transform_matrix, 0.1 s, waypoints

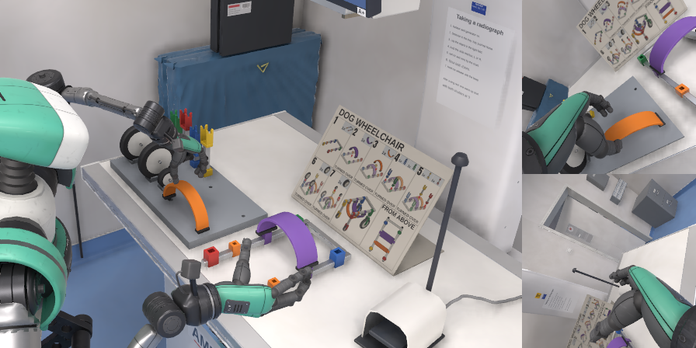R 511 -249 344, 59 80 11, 80 -56 -21, 96, tips 15 -12 123, 21 106 124, 4 106 125, -13 107 122, -28 104 102. L 415 342 157, -3 7 -100, -90 -44 0, 54, tips 15 -12 124, 24 -81 125, 6 -81 125, -10 -40 66, -21 -39 60. Base. Camera 276 -1116 1066, 19 83 -52, 98 -19 5
right matrix: 0.109 0.802 0.588 0.511 -0.211 -0.559 0.802 -0.249 0.971 -0.211 0.108 0.344; gripper: 0.096; thumb: 0.015 -0.012 0.123; index: 0.021 0.106 0.124; middle: 0.004 0.106 0.125; ring: -0.013 0.107 0.122; little: -0.028 0.104 0.102
left matrix: 0.437 -0.899 -0.030 0.415 -0.896 -0.438 0.069 0.342 -0.075 -0.004 -0.997 0.157; gripper: 0.054; thumb: 0.015 -0.012 0.124; index: 0.024 -0.081 0.125; middle: 0.006 -0.081 0.125; ring: -0.010 -0.040 0.066; little: -0.021 -0.039 0.060
base: 0.000 0.000 0.000

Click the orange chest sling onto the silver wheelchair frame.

right matrix: 0.109 0.802 0.588 0.510 -0.211 -0.559 0.802 -0.249 0.971 -0.211 0.108 0.344
left matrix: 0.437 -0.899 -0.025 0.414 -0.897 -0.438 0.062 0.343 -0.067 -0.005 -0.998 0.158; index: 0.024 -0.082 0.125; little: -0.021 -0.040 0.059
base: 0.000 0.000 -0.001
